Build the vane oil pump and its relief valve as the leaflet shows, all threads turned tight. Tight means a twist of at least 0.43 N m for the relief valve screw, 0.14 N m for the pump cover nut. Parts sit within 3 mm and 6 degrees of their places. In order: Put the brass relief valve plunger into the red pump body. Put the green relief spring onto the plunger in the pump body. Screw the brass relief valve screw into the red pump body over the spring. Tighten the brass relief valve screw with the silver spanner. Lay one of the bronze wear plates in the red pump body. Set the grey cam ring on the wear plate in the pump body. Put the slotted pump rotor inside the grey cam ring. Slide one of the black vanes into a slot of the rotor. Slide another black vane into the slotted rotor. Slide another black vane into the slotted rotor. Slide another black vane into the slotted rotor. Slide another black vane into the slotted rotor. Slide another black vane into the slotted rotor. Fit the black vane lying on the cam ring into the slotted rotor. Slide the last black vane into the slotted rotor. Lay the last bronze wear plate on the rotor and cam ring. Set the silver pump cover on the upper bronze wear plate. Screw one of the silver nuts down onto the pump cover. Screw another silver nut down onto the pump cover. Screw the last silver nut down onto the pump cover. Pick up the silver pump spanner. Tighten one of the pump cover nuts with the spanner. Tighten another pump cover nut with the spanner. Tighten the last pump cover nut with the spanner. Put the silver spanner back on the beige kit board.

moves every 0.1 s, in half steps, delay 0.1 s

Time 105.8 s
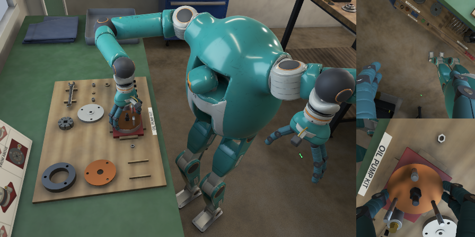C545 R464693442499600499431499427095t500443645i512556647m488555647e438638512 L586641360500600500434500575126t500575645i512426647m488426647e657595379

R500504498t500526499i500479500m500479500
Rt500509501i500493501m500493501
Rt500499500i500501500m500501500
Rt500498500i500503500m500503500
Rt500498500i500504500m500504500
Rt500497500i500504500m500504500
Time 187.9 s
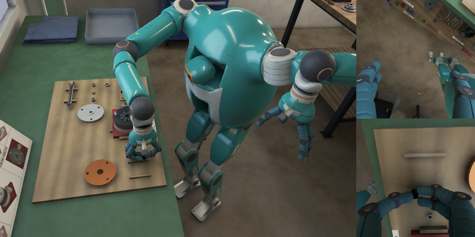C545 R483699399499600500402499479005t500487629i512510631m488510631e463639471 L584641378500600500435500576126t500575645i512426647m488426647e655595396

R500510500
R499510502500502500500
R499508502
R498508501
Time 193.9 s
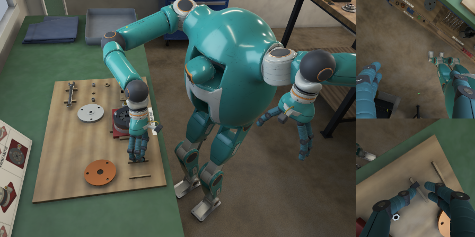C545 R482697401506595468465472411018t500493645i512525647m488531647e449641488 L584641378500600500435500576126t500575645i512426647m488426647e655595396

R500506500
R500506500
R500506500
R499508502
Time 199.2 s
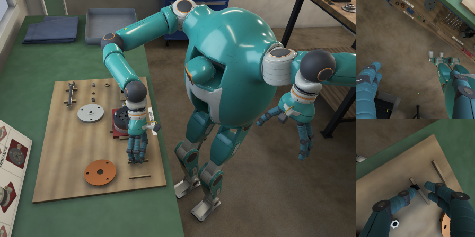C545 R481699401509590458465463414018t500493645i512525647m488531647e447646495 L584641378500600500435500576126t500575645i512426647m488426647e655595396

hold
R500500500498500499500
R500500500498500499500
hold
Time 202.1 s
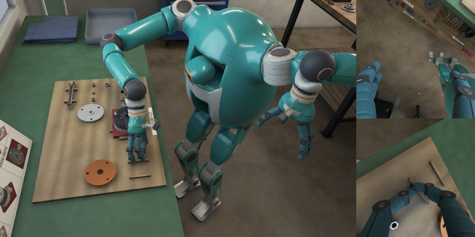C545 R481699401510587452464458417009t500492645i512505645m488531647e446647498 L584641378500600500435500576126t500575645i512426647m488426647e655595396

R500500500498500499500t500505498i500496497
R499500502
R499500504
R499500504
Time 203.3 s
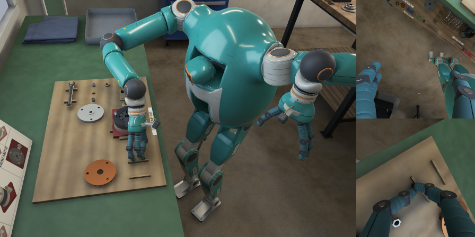C545 R480699403510587451464457417008t500493645i512505644m488531647e445648500 L584641378500600500435500576126t500575645i512426647m488426647e655595396

Ri500494497
Rt500499500i500492496
Ri500491495
Rt500502500i500491495
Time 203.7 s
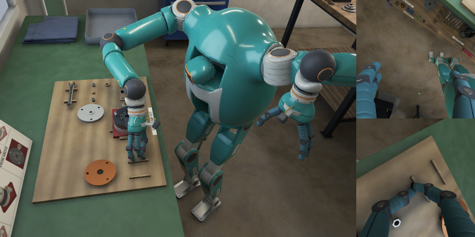C545 R480699403510587451464457417009t500491645i512503643m488531647e445648500 L584641378500600500435500576126t500575645i512426647m488426647e655595396

Rt500504499
hold
hold
hold
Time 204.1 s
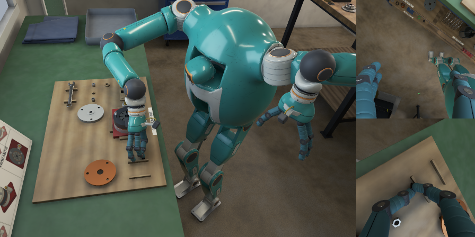C545 R481699403510587451464457417008t500491645i512502643m488531647e445648500 L584641378500600500435500576126t500575645i512426647m488426647e655595396

R500500500
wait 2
R499498502
R499494504
R499492504502502501500
R499492504506502502500
R501492502512502501500
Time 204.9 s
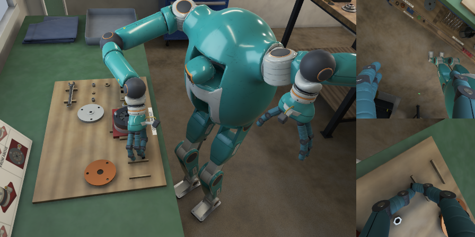C545 R480698404509587452464458417008t500491645i512502643m488531647e445647500 L584641378500600500435500576126t500575645i512426647m488426647e655595396

R499492502518502503500
R500492500522502504500
R500492500524502504500e512468460
R500492500524502504500
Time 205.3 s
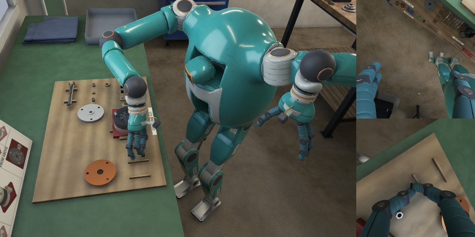C545 R480696404507593464463469413008t500491645i512502643m488531647e447641492 L584641378500600500435500576126t500575645i512426647m488426647e655595396

R500492500522502504500
R502494501522502504500
R500492500522502504500
R500492500524504504500
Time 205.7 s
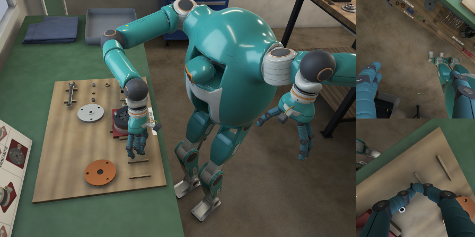C545 R480695405504598480462482409008t500491645i512502643m488531647e451637485 L584641378500600500435500576126t500575645i512426647m488426647e655595396

R500492500524504504500
R500492500522502504500
R500494500520502503500
R500496500514502502500
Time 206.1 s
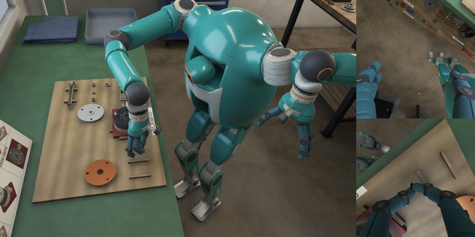C545 R480693405501600496461497408008t500491645i512502643m488531647e456633477 L584641378500600500435500576126t500575645i512426647m488426647e655595396

hold
hold
hold
R484472523499488504500
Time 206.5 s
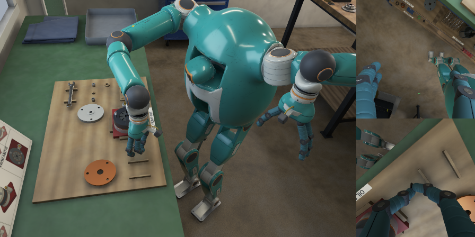C545 R480693405501600501460501408008t500491645i512502643m488531647e457633476 L584641378500600500435500576126t500575645i512426647m488426647e655595396

R470444546500478506500
R460430558500472506500
R462436560501472504500
R459448562500470506500e462462558
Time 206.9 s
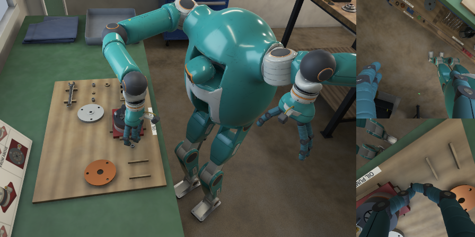C545 R474682415496600500475499403008t500491645i512502643m488531647e449626486 L584641378500600500435500576126t500575645i512426647m488426647e655595396

R456466565502468507500
R459482564502466507500
R462496558500466506500
R467500547498474506500
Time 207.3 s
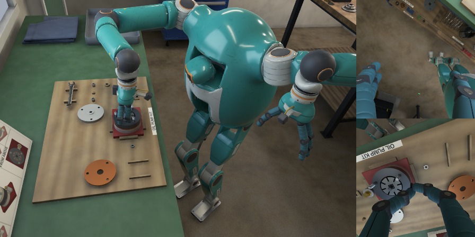C545 R465675428491600499499499400008t500491645i512502643m488531647e442622499 L584641378500600500435500576126t500575645i512426647m488426647e655595396

R474502537499484504500
R486512523
R492522514
R494530507
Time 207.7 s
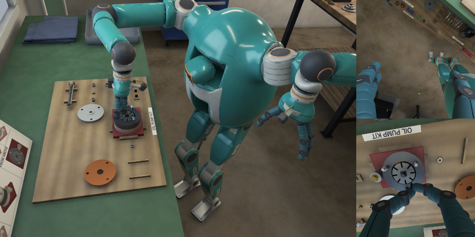C545 R460677435489599497510498400008t500491645i512502643m488531647e439623506 L584641378500600500435500576126t500575645i512426647m488426647e655595396

R498532501
R501524498
hold
R500502500
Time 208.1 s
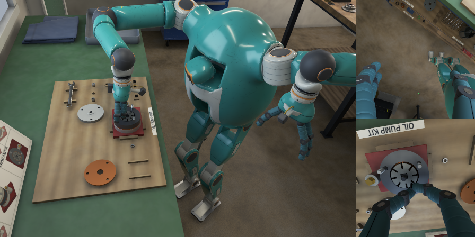C545 R460682436489599497509498400008t500491645i512502643m488531647e439625507 L584641378500600500435500576126t500575645i512426647m488426647e655595396

hold
hold
R500506500501500498500
R499510502502498499500
R499510502502498499500
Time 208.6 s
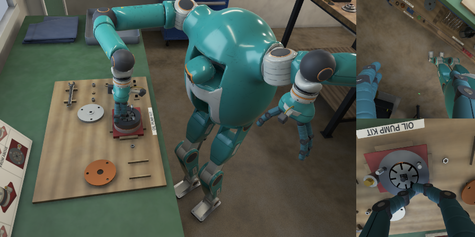C545 R460684436490599498510499400008t500491645i512502643m488531647e439626507 L584641378500600500435500576126t500575645i512426647m488426647e655595396

R500506500
R500506500
R500506500
hold
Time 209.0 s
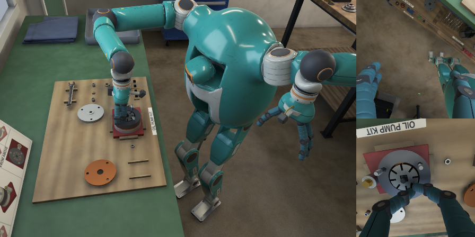C545 R460685436490600498510499401008t500491645i512502643m488531647e439627507 L584641378500600500435500576126t500575645i512426647m488426647e655595396

hold
hold
Rt500489500i500516505
Rt500487499i500519507
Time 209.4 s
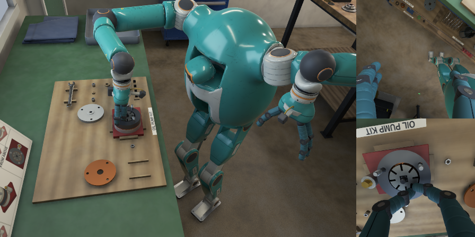C545 R460685436490600498510499401010t500490645i512503643m488531647e439627507 L584641378500600500435500576126t500575645i512426647m488426647e655595396

Rt500489498i500520507
Rt500495500i500510503
Rt500502501i500503500
Rt500504501i500498498
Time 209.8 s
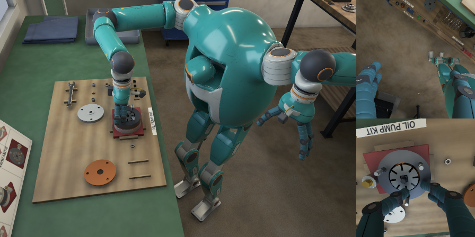C545 R460685436490600498510499401027t500480645i512517648m488531647e439627507 L584641378500600500435500576126t500575645i512426647m488426647e655595396

Ri500494497
Rt500503500i500490496
Ri500494499
Ri500499501
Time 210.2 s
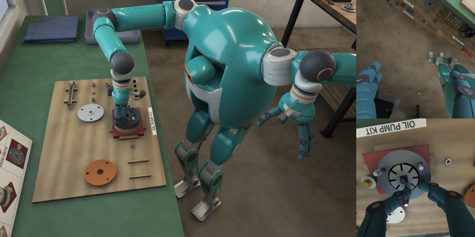C545 R460685436490600498510499401019t500484645i512510645m488531647e439627507 L584641378500600500435500576126t500575645i512426647m488426647e655595396

Ri500503502
hold
R500496500
R501468504
R502444515501504498500
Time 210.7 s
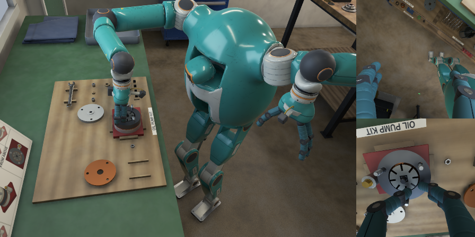C545 R460683436490600498510499401020t500484645i512513646m488531647e439626507 L584641378500600500435500576126t500575645i512426647m488426647e655595396

R506452541501518498500e491468533
R510480565501530496500
R510494579499536496500
R513500586500538494500
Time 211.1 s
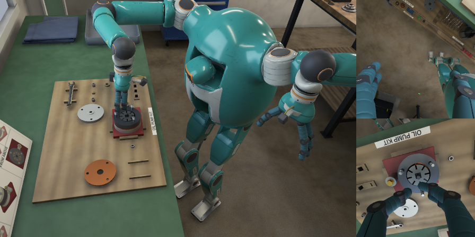C545 R462676448493600499491499400020t500484645i512513646m488531647e437621517 L584641378500600500435500576126t500575645i512426647m488426647e655595396

R513504586500538494500
R513510584502538494500
R512520582501536496500
R512532580499536496500
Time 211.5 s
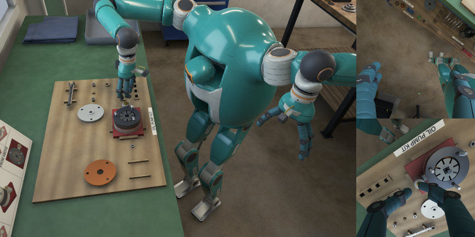C545 R464678466496600500464499407020t500484645i512513646m488531647e436621534 L584641378500600500435500576126t500575645i512426647m488426647e655595396

R511542577499534496500
R511548571499530496500
R510554567499528496500
R508552558499526498500
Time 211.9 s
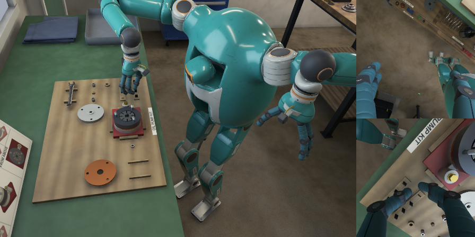C545 R467688482499600500444499417020t500484645i512513646m488531647e439623551 L584641378500600500435500576126t500575645i512426647m488426647e655595396

R505532536499516498500
hold
R500500500
hold
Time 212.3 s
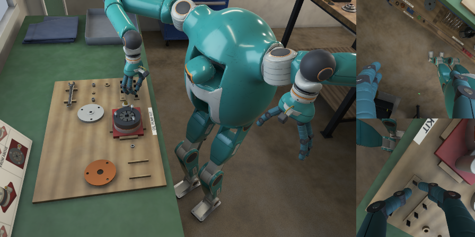C545 R467692487500600499438499422020t500484645i512513646m488531647e440623556 L584641378500600500435500576126t500575645i512426647m488426647e655595396

R500504500
R500514500
R501526498
R501528498500502500500
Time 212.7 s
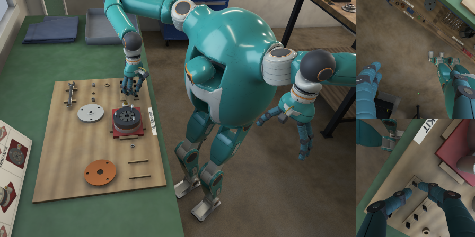C545 R467695487500600499438499422020t500484645i512513646m488531647e440625555 L584641378500600500435500576126t500575645i512426647m488426647e655595396

R500524500
R500514500
hold
hold
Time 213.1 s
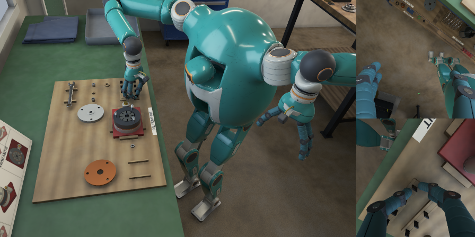C545 R468698487500600499437499422020t500484645i512513646m488531647e440627555 L584641378500600500435500576126t500575645i512426647m488426647e655595396

Ri500490497
Rt500512499
Rt500514499i500491497
hold
Ri500497498
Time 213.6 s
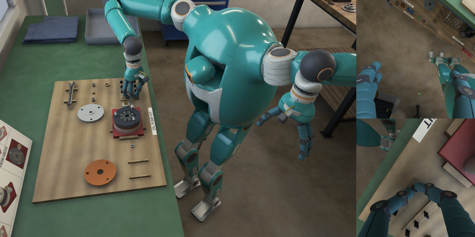C545 R468698487500600499437500422008t500493645i512505644m488531647e440627555 L584641378500600500435500576126t500575645i512426647m488426647e655595396

Ri500494497
R499502498t500505498i500491495
Ri500488493
Ri500486492
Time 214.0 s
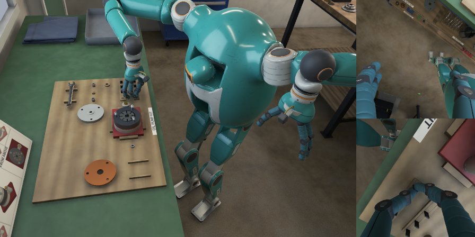C545 R468698487500600499437500422007t500494646i512505644m488531647e440627555 L584641378500600500435500576126t500575645i512426647m488426647e655595396

Ri500484491
Ri500483491
hold
R500498500
